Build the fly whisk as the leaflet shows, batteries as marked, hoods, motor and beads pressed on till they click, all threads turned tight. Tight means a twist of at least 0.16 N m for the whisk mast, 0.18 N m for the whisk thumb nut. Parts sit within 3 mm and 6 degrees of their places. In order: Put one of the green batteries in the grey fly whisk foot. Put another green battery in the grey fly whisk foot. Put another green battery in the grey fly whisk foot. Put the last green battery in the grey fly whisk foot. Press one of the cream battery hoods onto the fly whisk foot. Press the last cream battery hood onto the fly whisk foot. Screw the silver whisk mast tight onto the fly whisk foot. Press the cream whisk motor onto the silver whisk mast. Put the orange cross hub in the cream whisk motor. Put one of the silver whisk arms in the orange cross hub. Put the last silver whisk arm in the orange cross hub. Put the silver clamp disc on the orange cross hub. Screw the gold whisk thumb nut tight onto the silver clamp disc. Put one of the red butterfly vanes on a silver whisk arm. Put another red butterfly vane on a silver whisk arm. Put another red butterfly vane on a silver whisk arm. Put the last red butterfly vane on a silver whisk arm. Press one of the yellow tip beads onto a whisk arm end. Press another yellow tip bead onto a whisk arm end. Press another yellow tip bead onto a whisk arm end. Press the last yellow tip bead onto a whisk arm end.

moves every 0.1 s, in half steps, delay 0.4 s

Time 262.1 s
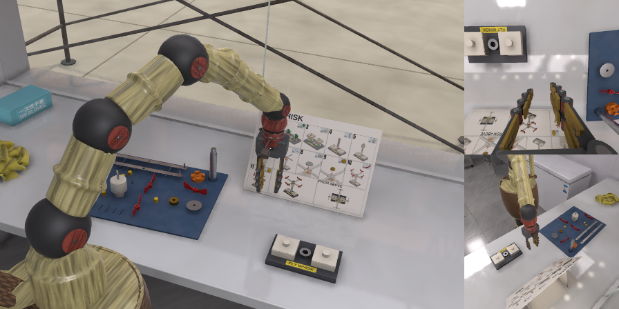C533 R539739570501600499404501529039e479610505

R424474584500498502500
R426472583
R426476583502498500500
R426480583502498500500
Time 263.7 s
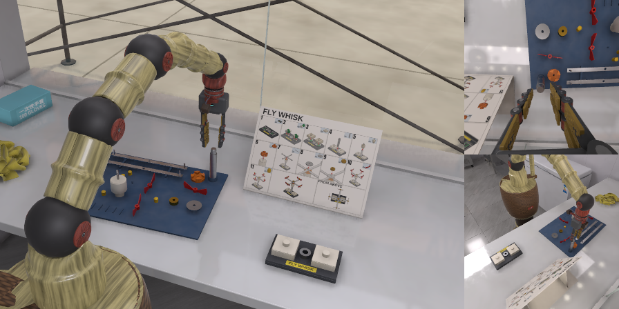C533 R496734620500600500403500526039e457620530

R503496495
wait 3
R501520496
R501544496
R501560496
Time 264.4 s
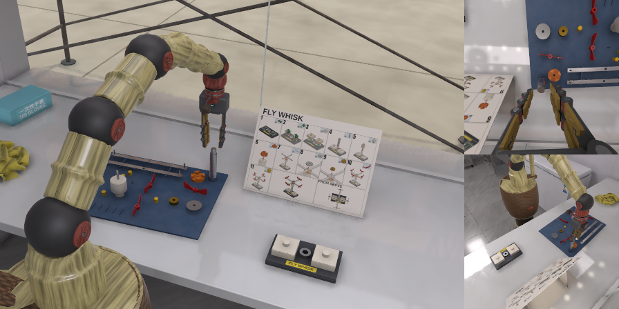C533 R496734620500600500403500526039e457620530

R502556499
R501546496
R501530496
R500516498
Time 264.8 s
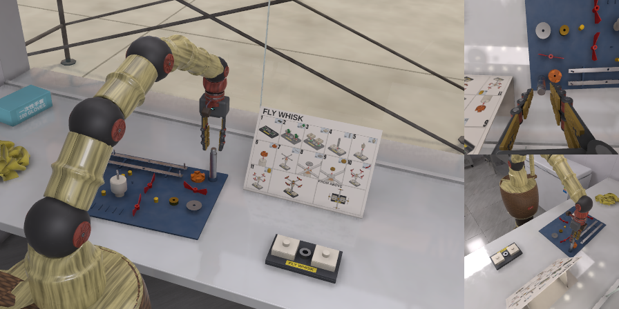C533 R496739619500600500403500526040e458623531

R500506498
R499500498
hold
R501496496500500500472
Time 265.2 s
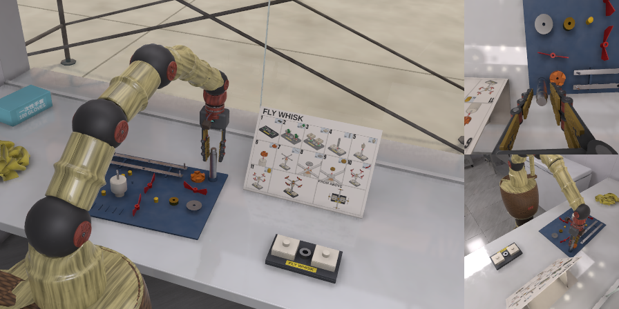C533 R497749620500600500403500526039e459628534

hold
hold
hold
hold
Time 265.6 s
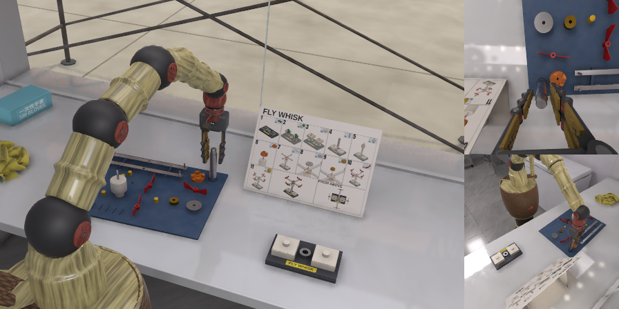C533 R496751620500600500403500526039e459629534

hold
hold
hold
hold
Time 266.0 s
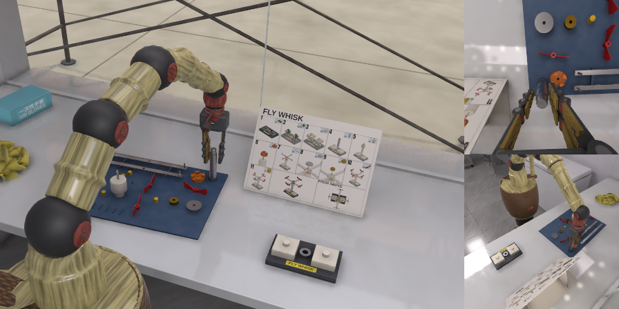C533 R497751619500600500403500526031e459629534

hold
hold
hold
R499478498
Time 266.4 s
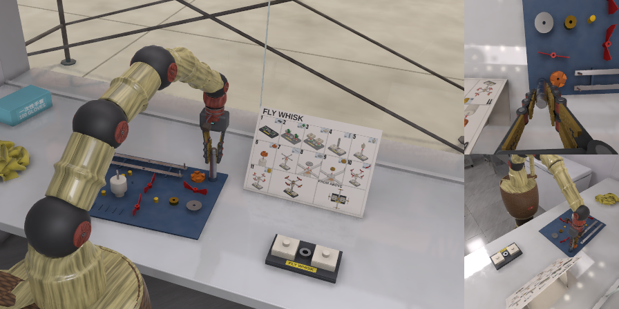C533 R497751619500600500403500526023e459629534

R501458494500498500500
R510434484502492500500
R521426466500482500500
R538432447500472500500
R550450432500462500500
R556470423500458502500
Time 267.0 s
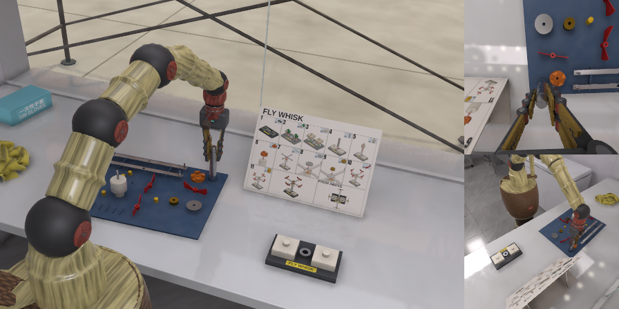C533 R497747620500600500403500525023e459626533

R557480426498456500500
R555488427498456500500
R553494427498458500500
R552496424499458498500
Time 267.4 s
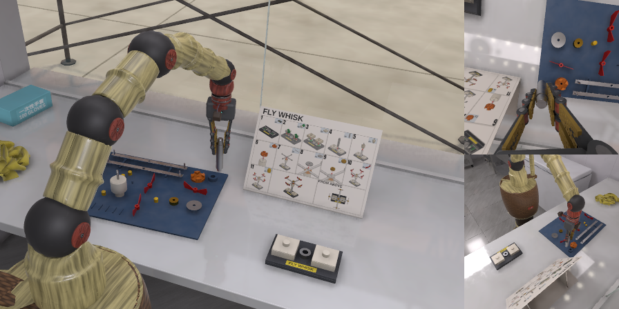C533 R503735610500600501400500506023e461616524

R554496425500456498500
R552496424500456500500
R554496425498458500500
R553496427499458498500
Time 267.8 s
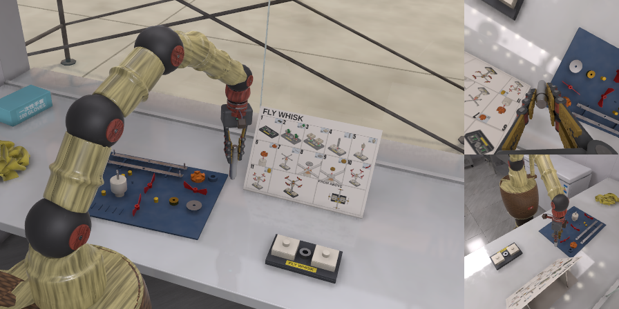C533 R515732595500600501403500475023e466610516

R551498426499456498500
R551496426500456500500
R551496426500458500500
R553498427500458500500
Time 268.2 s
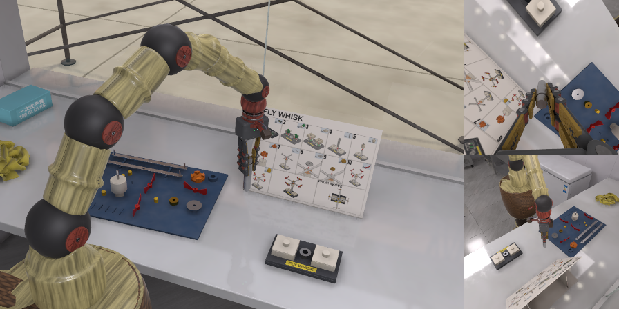C533 R527732579500600501416500446023e470606507

R553496427499456498500
R551496426499456498500
R549496428499458498500
R549498428500458500500
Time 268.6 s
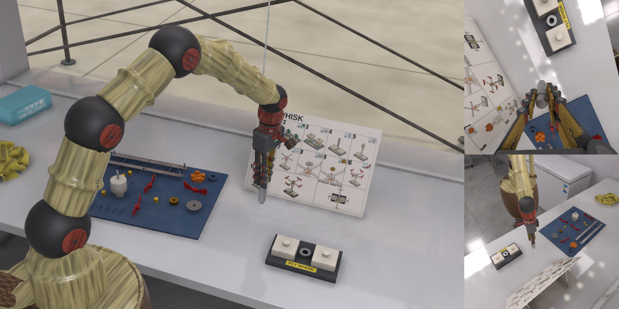C533 R538732564499600501437501422023e476604500

R551498428500456500500
R553502427500456500500
R551508428499458498500
R548518431499460498500
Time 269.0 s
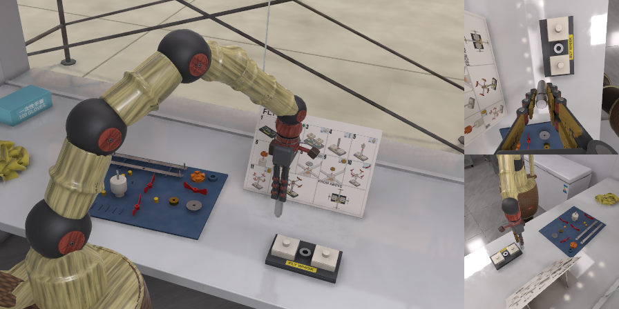C533 R550733548500600501464501407023e481603493

R541524440500464498500
R526526459500476500500
R513524479500488498500
R502516492499494498500
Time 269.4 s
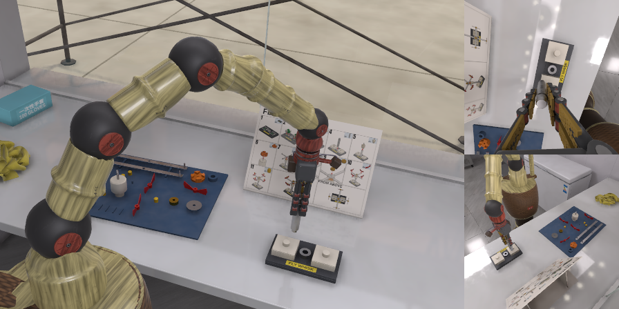C533 R561734533499600501495501400023e487605486

R497506497
hold
hold
hold
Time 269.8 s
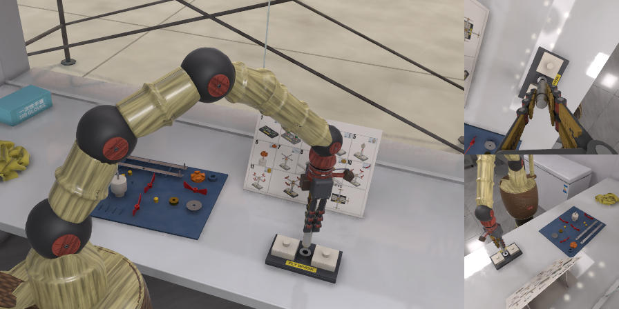C533 R568740524499600502514502401023e492608483

hold
R496496499
R494496501
R494496501
hold
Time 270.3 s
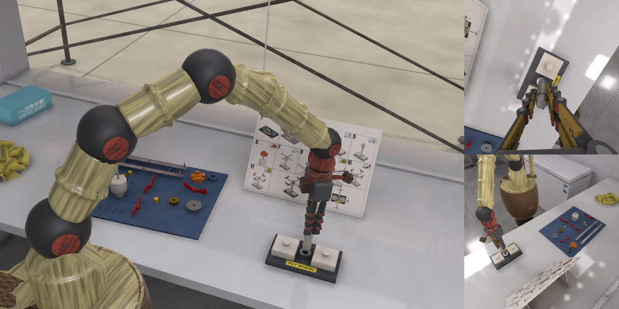C533 R568742524499600501515501401023e493609483

hold
R498504500
R498512500
R498514500
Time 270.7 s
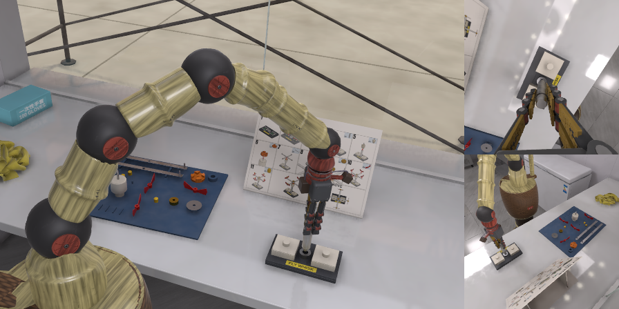C533 R568742524499600501515501401023e492609483

R498508500502500499500
hold
hold
hold
R498496500
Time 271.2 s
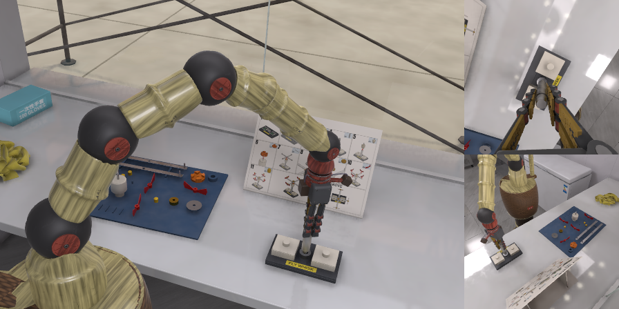C533 R568745524499600501515501401023e493610484

hold
hold
R496502499
R496506499500508500500
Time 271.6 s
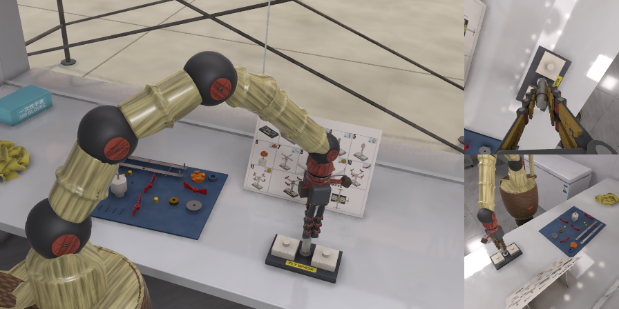C533 R568745524500600502515502401023e493610483

R496506499500550500500
R497502497500594500500
R499502498500618500500
R499502498500622500500
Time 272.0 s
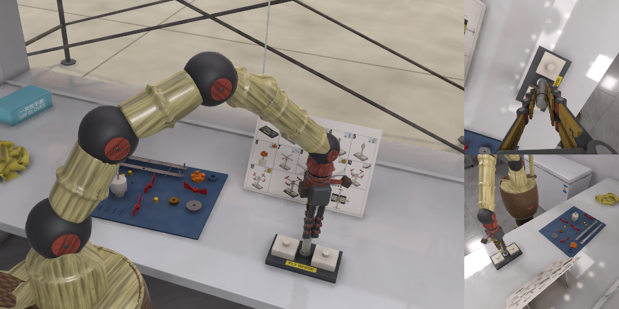C533 R568746524500600502515502401023e494611484

R497502497500622500500
R497502497502624500500
R497502497502624500500
R497500497500624500500
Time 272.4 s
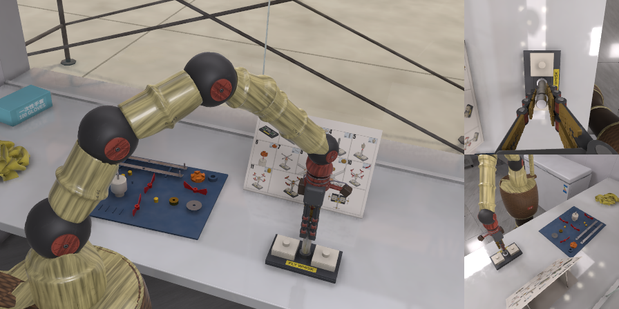C533 R568746524500600501460501408023e494611484

R497500497500622500500
R497500497500622500500
R497500497500624500500
R497500497500624500500
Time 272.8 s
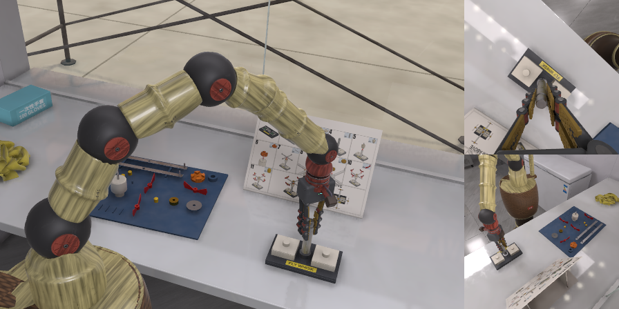C533 R568746524501600500404501473023e494611484

R497500497500624500500
R497500497500622500500
R497500497500622500500
R497500497500624500500
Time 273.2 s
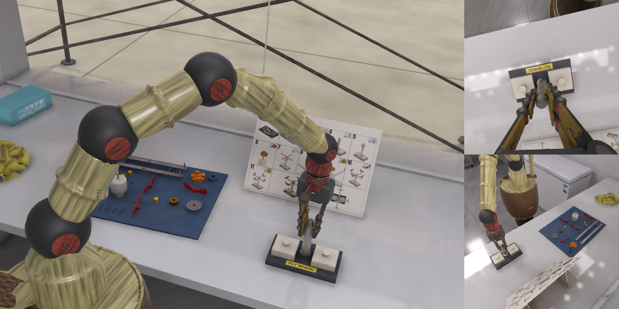C533 R568746524501600499418501557023e494611484

R497500497500624500500
R497500497500622500500
R497500497500622500500
R496500499500624500500
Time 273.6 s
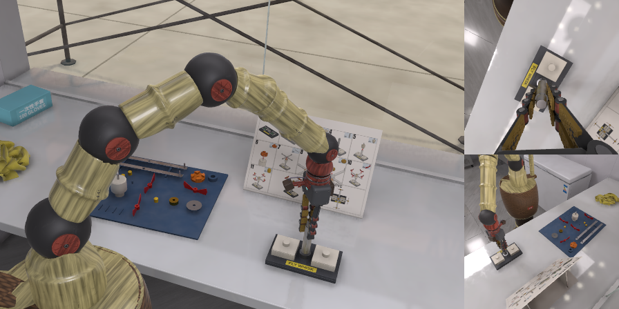C533 R568746524500600499492501600023e494612485

R496498499500624500500
R496498499500624500500
R496498499500622500500
R496498499502622500500
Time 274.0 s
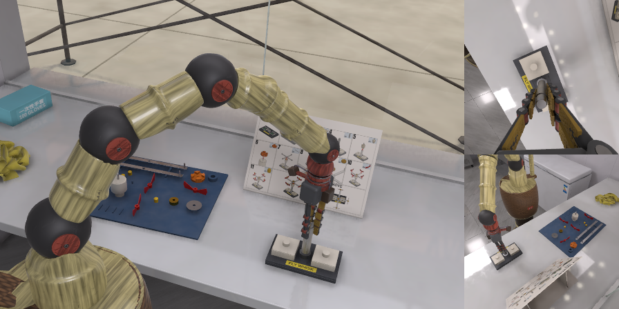C533 R568746524499600499572501569023e494612484

R496498499502622500500
R496498499500614500500
R496498499500572500500
R496498499500528500500
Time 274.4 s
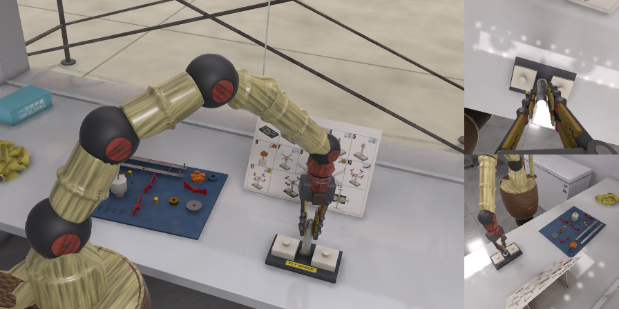C533 R568746524498600500599502487023e494612484

hold
hold
R496498499500500500511
hold
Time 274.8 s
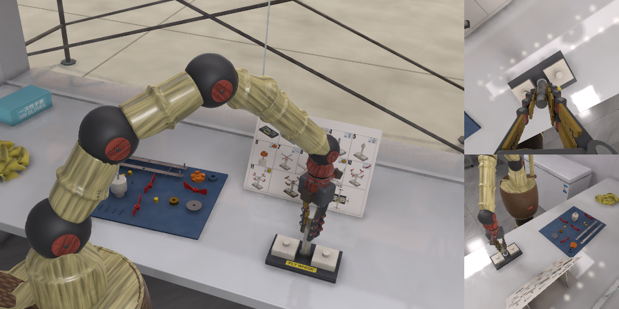C533 R568747524499600501564501423023e494612484

hold
hold
R499496498
hold
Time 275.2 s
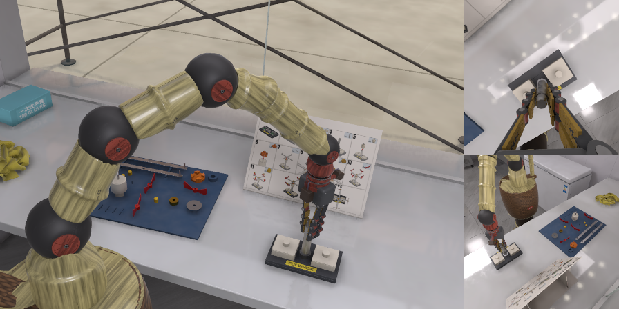C533 R568747524499600501562501421023e494612484

R499496498500492500500
R498496500500450500500
R498496500500406500500
R496496499500384500500
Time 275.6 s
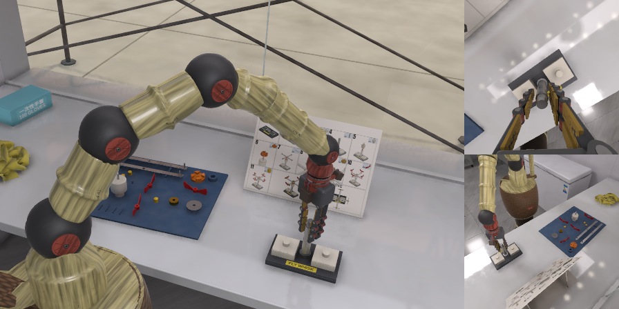C533 R568747524499600501562501422034e494612484

R496496499500382500500
R498496500500380500500
R499496498500380500500
R499496498500380500500
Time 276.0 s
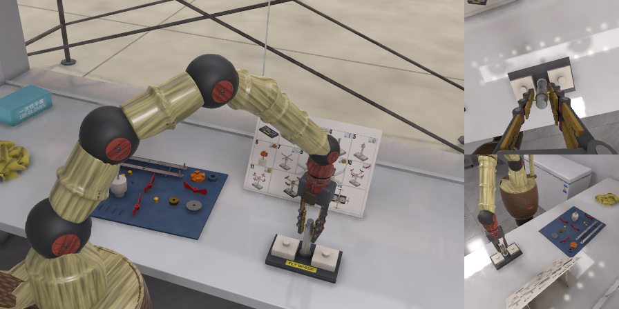C533 R568747524499600500590502457034e494612484

R497496497500380500500
R496496499500380500500
R496496499500380500500
R498496500500380500500
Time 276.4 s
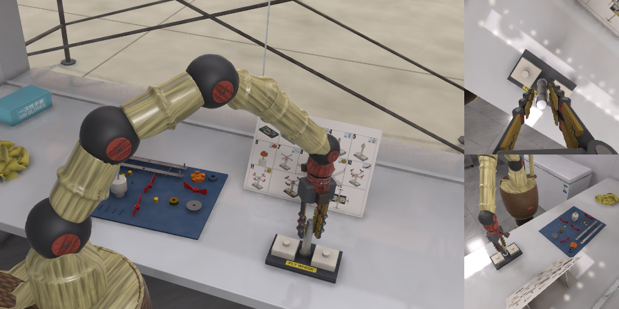C533 R568747524498600499591502541034e494612484

R499496498500382500500
R499496498500382500500
R499496498500380500500
R498496500500380500500
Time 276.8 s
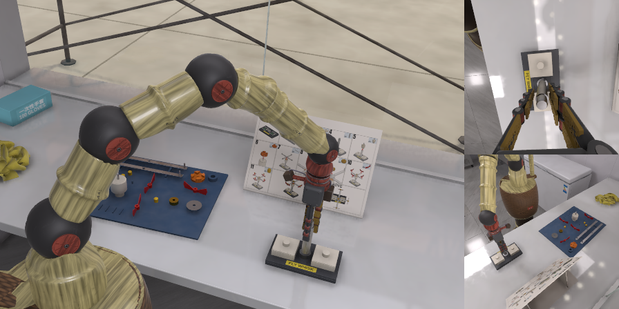C533 R568747524499600499527502596034e494612485

R498496500500380498500
R498496500500380498500
R497496497500380500500
R496496499500380500500
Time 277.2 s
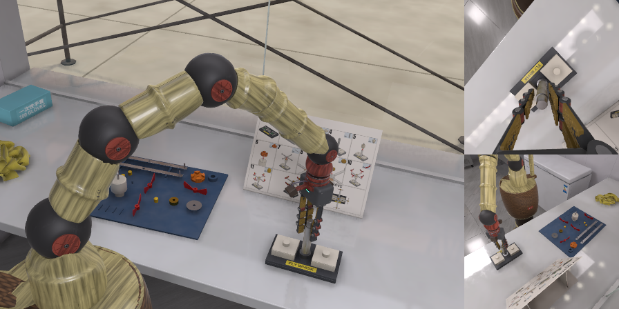C533 R568747524500600499444501583034e494612485

R498496500500380500500
R498496500500380500500
R498496500500380500500
R496496499500380498500
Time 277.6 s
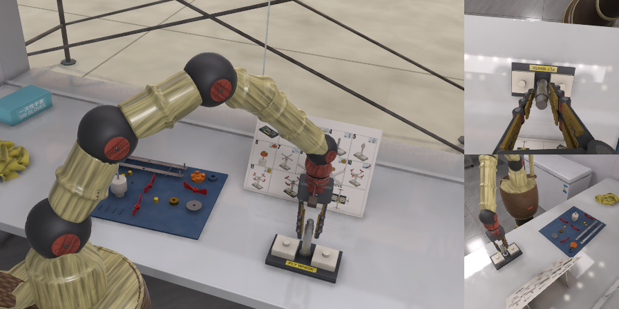C533 R568747524501600500401501510034e493611484

R496496499500388498478
R496496499500430498500
R498496500500474500500
hold
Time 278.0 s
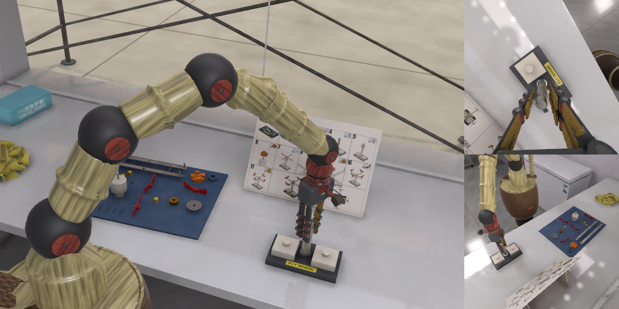C533 R568747524500600501428501430034e494612484

hold
hold
hold
hold
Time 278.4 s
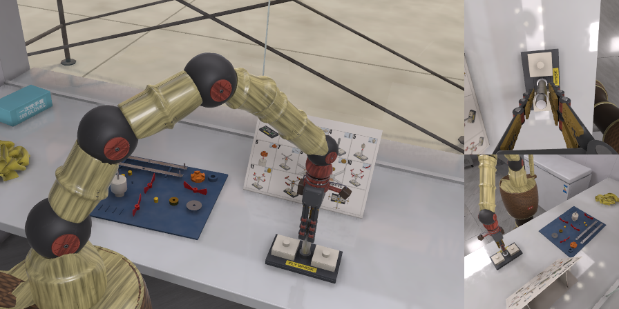C533 R568747524500600501463501407032e494611484

R497496497500508500500
R497496497500548500500
R497496497500592500500
R497496497500614500500
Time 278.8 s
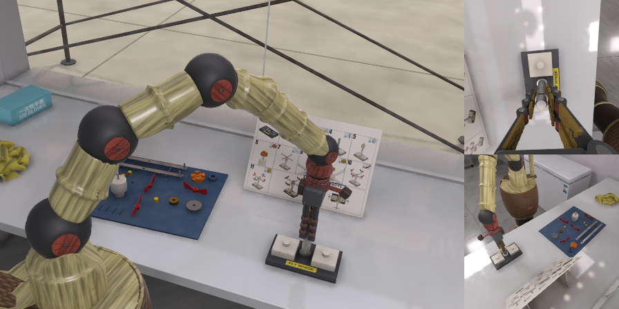C533 R568747524500600501463501407023e494611484

R497496497500620500500
R497496497500620500500
R497496497500620500500
R497496497500620500500
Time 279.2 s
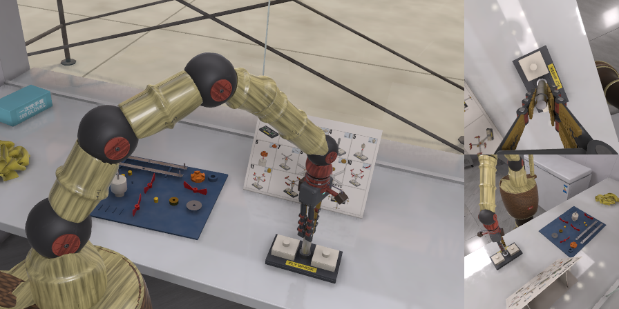C533 R568747524501600501427501432023e494611484

R497496497500620500500
R497496497500620500500
R497496497500620500500
R497496497500620500500
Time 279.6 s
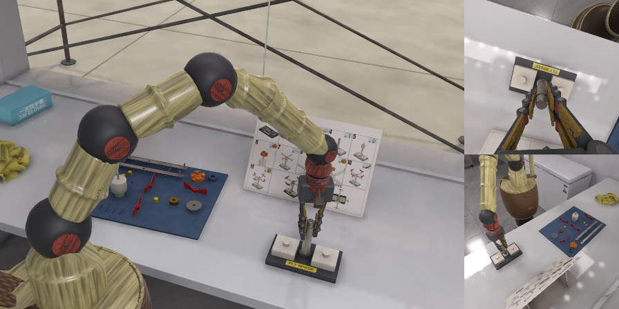C533 R568747524501600500401501512023e493611484

R497496497500620500500
R497496497500620500500
R497496497500620500500
R497496497500620500500
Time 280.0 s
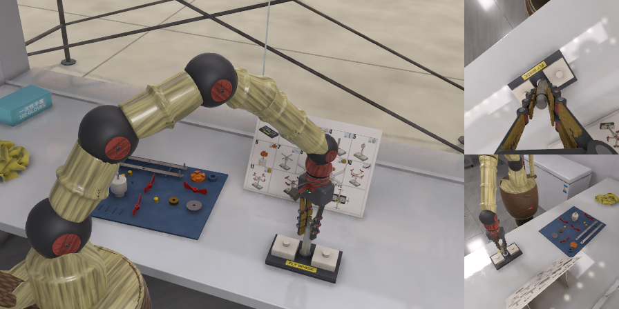C533 R568747524500600499445501584023e494612484

R497496497500620500500
R496496499500620500500
R496496499500620500500
R496496499500620500500
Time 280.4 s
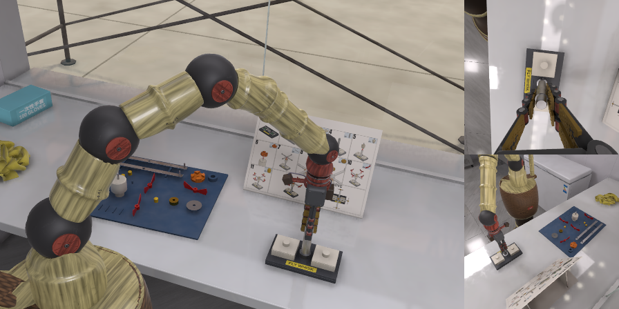C533 R568747524499600499529501596023e494612485

R496496499500620500500
R496496499500620500500
R496496499500620500500
R496496499500620500500
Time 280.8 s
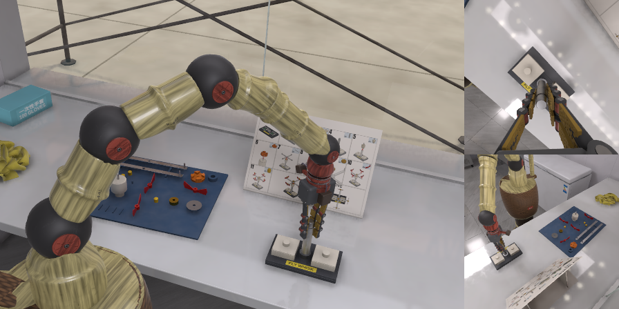C533 R568747524499600500592502539023e494612484

R496496499500612500500
R496496499500572500500
hold
R496496499500504500500
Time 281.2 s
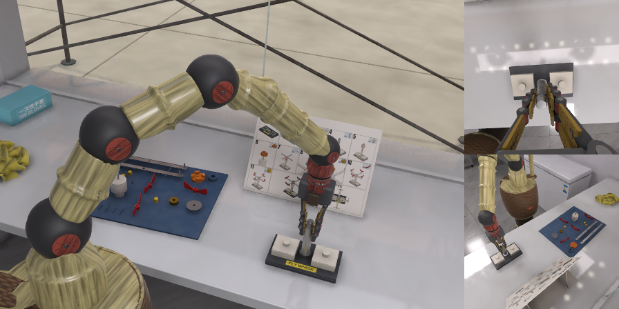C533 R568747524499600501589501455023e494612484

hold
R496496499500500500511
hold
hold
